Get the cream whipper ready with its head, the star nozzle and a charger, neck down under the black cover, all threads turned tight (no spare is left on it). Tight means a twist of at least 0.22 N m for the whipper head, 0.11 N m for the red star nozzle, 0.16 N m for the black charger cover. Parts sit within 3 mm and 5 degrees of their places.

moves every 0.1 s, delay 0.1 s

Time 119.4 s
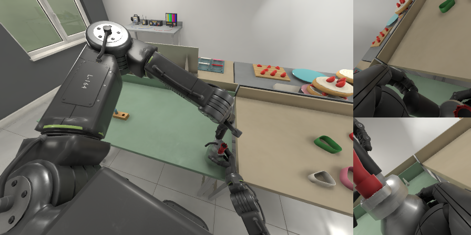C548 R546631309432520571572500569066t514500604i518578605m505579605r490579602l479576591e576625189 L546598316500600498440498420036t512485604i520436605m505436605r492466555l482467550e470524324 E527548

L500498500502433501500t500495500i500505500m500505500e571447443
L499497500502444501500t500495500e555465451
L499498500501470501500t500495500i500505500m500504500
L499499500500497500500t501490498i499503499m500503499r500500499
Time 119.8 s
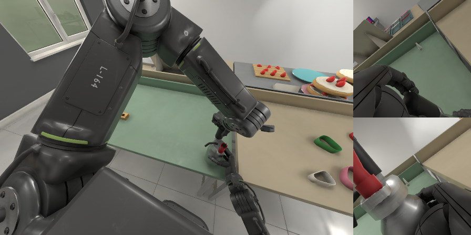C548 R545631309432520571572500569066t514500604i518578605m505579605r490579602l479576591e575625189 L546598317501600500511500401029t512482605i520440605m505441605r492466555l482467550e489510309 E527548

L499500501500529500500t503477493i499509498m500508497r500500498l500500498
L499500500499553500500t504469488i498512496m499512495r500500497e457510528
L498500500500568500500t503473490m499511496e437524542
L498500500500573500500t502474491i498514497m500512496r500500498l500500498
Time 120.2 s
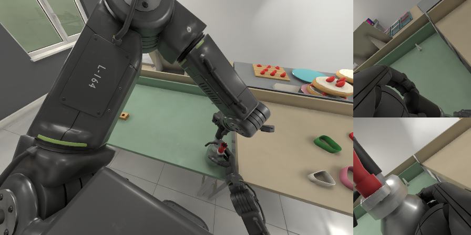C548 R546631309432520571572500569066t514500604i518578605m505579605r490579602l479576591e575625190 L546598317500600499476499403024t513479604i520442605m505443604r492466553l482467548e478513316 E527548

L498500501500575499500t501477492i499513497r500500498
L498500500500574500500t500480494i500510498m501509497r500500498l501500498e450511514
L499500499500567499500t499485496i500507498m500506498r500500498l501499498
L500499500500558499500t498490498i499505499m500504499r500500498e477511507
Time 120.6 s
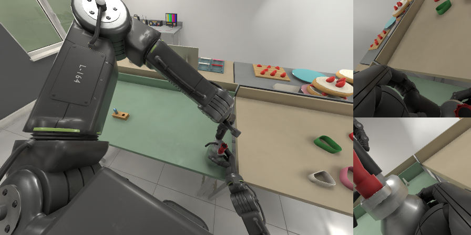C548 R546631309432520571572500569066t513500604i518578605m505579605r490579602l479576591e576625189 L546598316498600500410498456024t513479604i521442605m505442605r492466551l483467546e460518322 E527548

L501499500500551498500t498495499i499503500m500503500r500500498l500500498e477539518
L500499500500552498500t499496500i499503500m500502500r500499498l500500498e478572527
L499500501499557499500t499496499i500502499r499499499l499499499e488586526
Rt499549488m499485499r501492501l500498501 L498500501498561500500t499496499r499499500l500500501
